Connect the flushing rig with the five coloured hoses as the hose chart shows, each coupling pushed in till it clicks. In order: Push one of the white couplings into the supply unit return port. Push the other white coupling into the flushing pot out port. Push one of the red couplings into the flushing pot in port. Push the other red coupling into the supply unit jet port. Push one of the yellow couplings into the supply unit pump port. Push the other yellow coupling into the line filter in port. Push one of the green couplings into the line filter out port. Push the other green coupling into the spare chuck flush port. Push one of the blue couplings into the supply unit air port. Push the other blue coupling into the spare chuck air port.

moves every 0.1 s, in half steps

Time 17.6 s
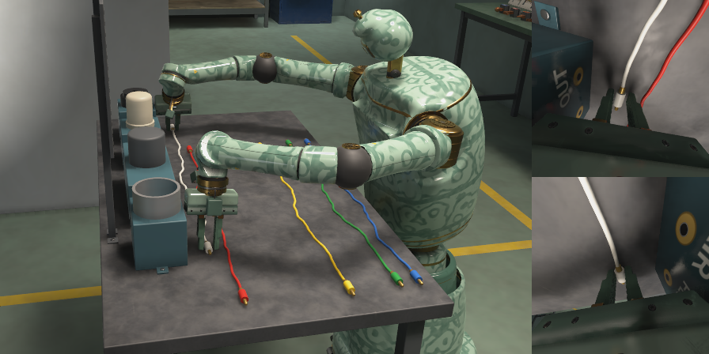C524 R430687751490591540403500477015e504635751 L474688563496598480597509524023e547633559

L504500502485498490500
L507498502482498487500
L508500500482500487500
L506500500483500488500
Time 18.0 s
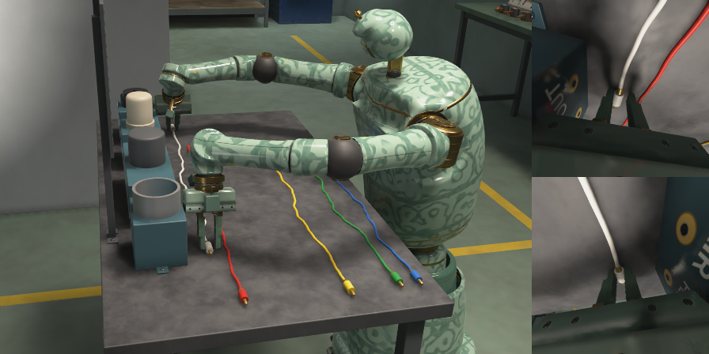C524 R430687751490591540403500477015e504635751 L475688563504595468597504524023e543631565

L506500500485498490500
L506500500490500493500
L503502500496500496500
L503504500
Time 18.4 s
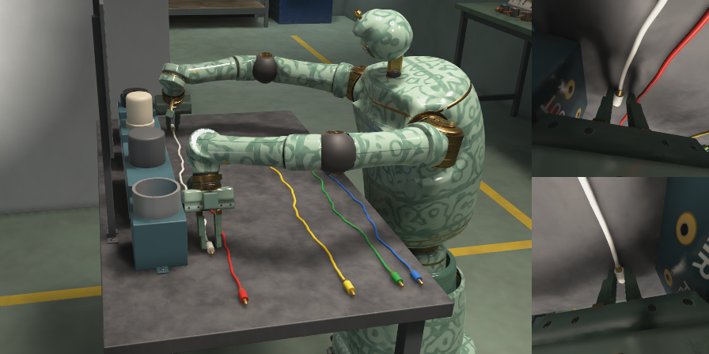C524 R430687751491591540403500477015e504635751 L475688564509592461597500524023e540630569

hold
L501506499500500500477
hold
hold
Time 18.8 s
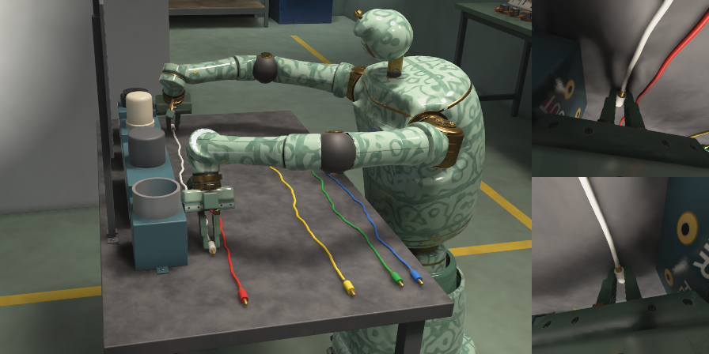C524 R430687751490591540403500477015e504635751 L475688563510591460597500524014e540630569

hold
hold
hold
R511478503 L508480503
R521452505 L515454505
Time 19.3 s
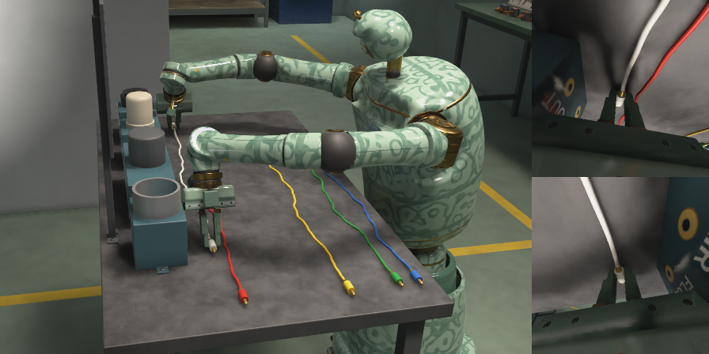C524 R431684752491591540403500477014e505634753 L476686564510591460597500524014e540629569

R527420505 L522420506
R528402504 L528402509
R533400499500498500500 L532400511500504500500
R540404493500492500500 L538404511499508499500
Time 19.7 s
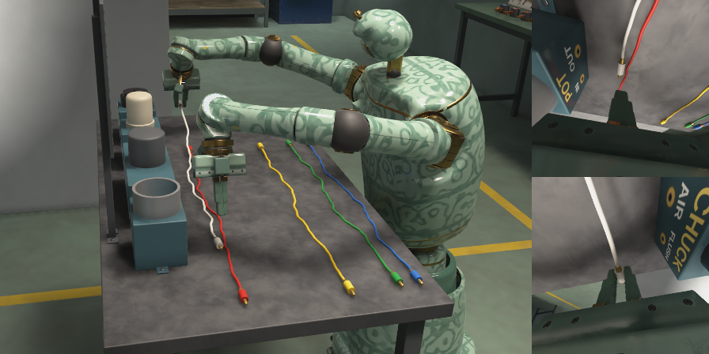C524 R436667752490591540403499476014e509623758 L481668566508591460597501523000e546617566

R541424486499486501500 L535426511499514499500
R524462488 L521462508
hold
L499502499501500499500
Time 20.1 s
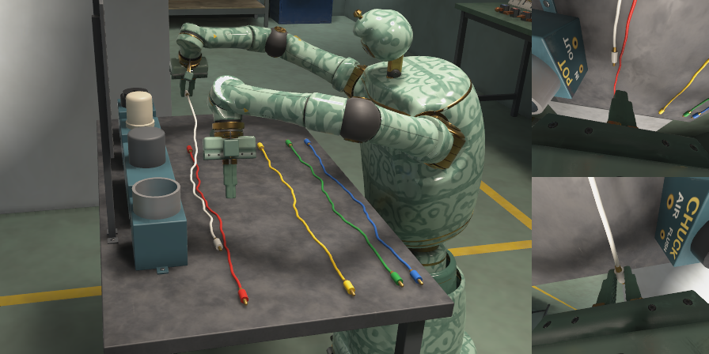C524 R441658750487591538405499470015e512617763 L485659567506591460599500516000e550610564

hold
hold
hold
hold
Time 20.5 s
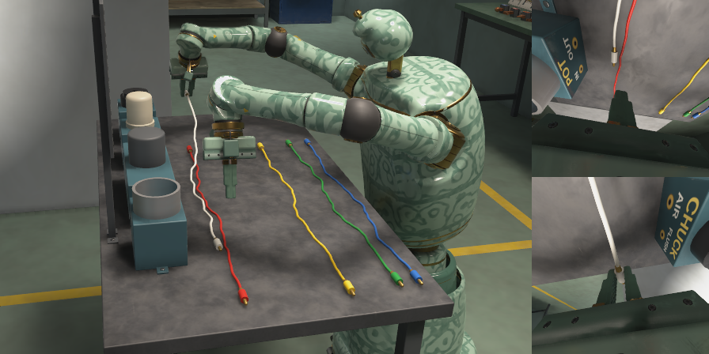C524 R442658750487591538405499470015e512617763 L486658567506591460599500516000e550610564

hold
hold
hold
L493516501500496500540
L484536501500492500500
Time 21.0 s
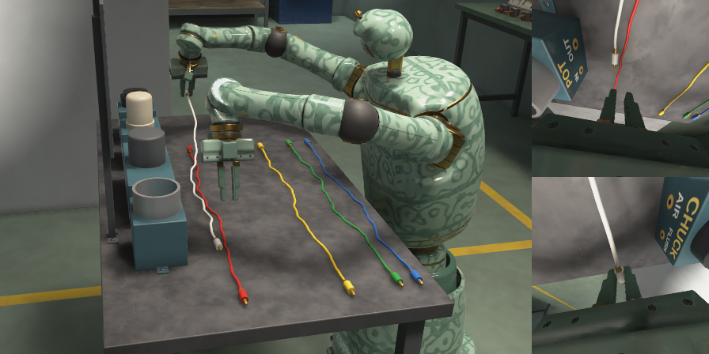C524 R442657750487591538405499470015e512617763 L484661567507591460598500518030e549611565

L477548502500488500500
L476548501500486500500
L482538501500490500500
L487528501499494501500
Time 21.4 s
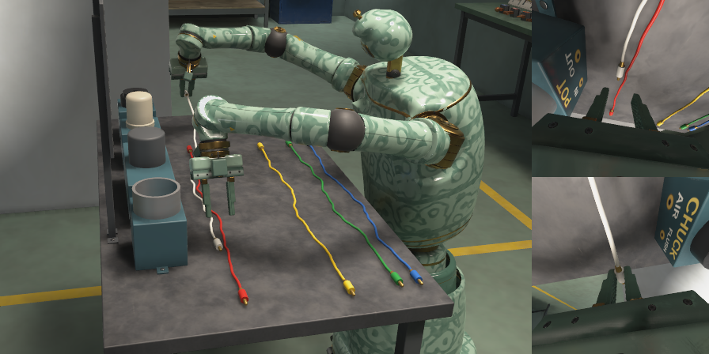C524 R441658750487591538405499470015e512617763 L480670567511591461596500527040e544617568

L493514501499496501500
hold
hold
hold
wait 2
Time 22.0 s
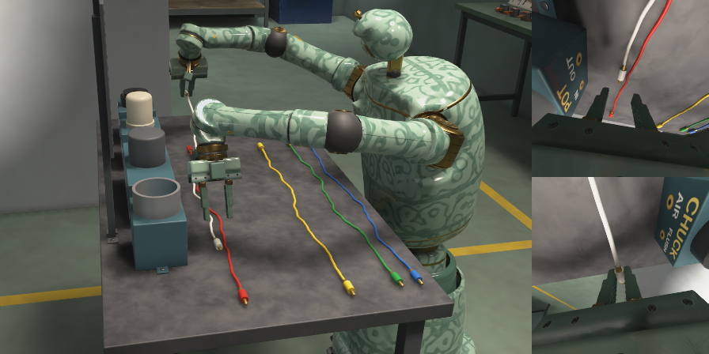C524 R441658750487591538405499470015e512617763 L479672567511591461596500528040e542619569

hold
L499518499500500500492
L497536497
L497544497
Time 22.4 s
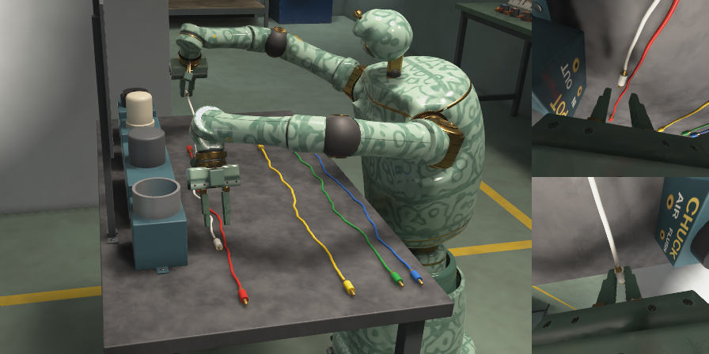C524 R442658750487591538405499470015e512617763 L478676567512591461596500528032e542621569

L499542499501498501500
L500536500
L500528500
L500520500
